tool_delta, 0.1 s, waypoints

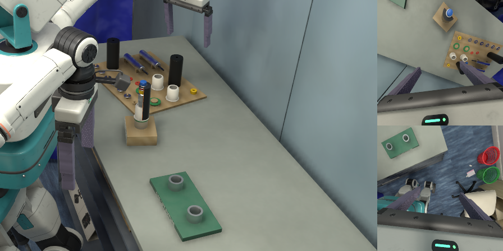R -156 713 883, 0 100 0, -12 0 -99, 128. L 73 767 1633, 11 98 17, -85 0 52, 128. Base. Camera 1864, 5 56 82, 100 -10 0

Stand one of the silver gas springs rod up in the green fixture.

R500499500 L423526521501500500500 B500500500
